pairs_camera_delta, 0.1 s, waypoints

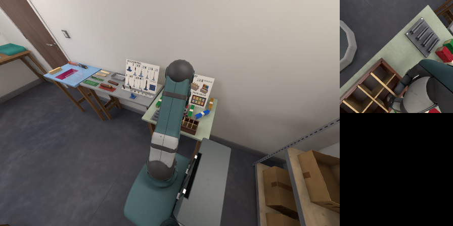R 132 28 921, 57 64 51, -72 11 68, 0, tips 19 47 119, 18 59 108, 6 43 74. Base. Head -64 50. Camera 855, 0 -64 -77

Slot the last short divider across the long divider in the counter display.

position x=+0 y=+4 z=+5 rotation rx=+0.0 ry=-0.1 rz=-0.3 thumb thumb_x=+1 thumb_y=+8 thumb_z=-4 index index_x=+0 index_y=-2 index_z=+0 middle middle_x=+0 middle_y=+0 middle_z=+0 | base forward=+0 left=+0 turn_left=+0.0 | head pan=+0.4 tilt=+0.0
